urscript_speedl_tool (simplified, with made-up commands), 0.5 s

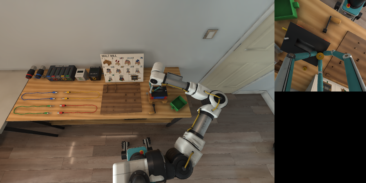R 135 828 451, 0 100 0, -100 0 1, 23, tips 0 -18 200, 15 9 200, -15 8 200. Base. Camera 976, 0 88 47, 100 0 0

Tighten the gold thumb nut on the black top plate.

speedl(in_tool([0.002, 0.001, -0.001, 0.00, 0.00, 0.70]), a=5)
rq_move(249)
set_thumb([0.000, 0.015, -0.004])
set_index([-0.021, -0.012, -0.007])
set_middle([0.019, -0.011, -0.006])
set_base([0.000, 0.000, 0.000])
